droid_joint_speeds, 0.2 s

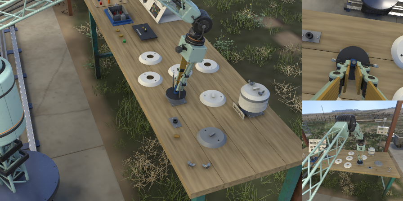R joints 53 60 70 -4 64 -12, 552 -728 82, -19 15 -97, 62 78 0, 13. Torso joints 170. Base. Camera -789 -1374 1201, 66 40 -63, 52 -85 1

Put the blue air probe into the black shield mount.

[0.00, 0.01, -0.02, 0.00, 0.01, 0.00, 1.00, 0.000, 0.000, 0.000, 0.00]
